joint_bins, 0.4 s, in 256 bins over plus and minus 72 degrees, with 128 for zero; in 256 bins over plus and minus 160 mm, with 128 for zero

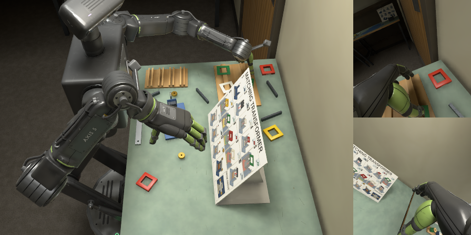R joints 37 115 14 108 117 -94 22, 291 -401 499, 0 0 -100, 100 0 0, 96, tips 15 -12 123, 21 106 124, 4 106 125, -13 107 122, -28 104 102. L joints 66 33 -73 75 32 -103 136, 600 309 75, 28 2 -96, 8 -100 0, 79, tips 15 0 124, 23 -93 126, 6 -94 125, -10 -40 66, -21 -39 59. Torso joints 446. Base. Camera 330 -946 1234, -4 64 -77, 100 -1 -6

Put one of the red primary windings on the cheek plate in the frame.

127 128 128 128 128 128 128 255 128 128 128 128 128 128 128 128 128 128 128 128 128 128 128 128 128 128 127 128 128 128 210 128 128 128 128 128 128 128 128 128 128 128 128 128 128 128 128 139 126 128
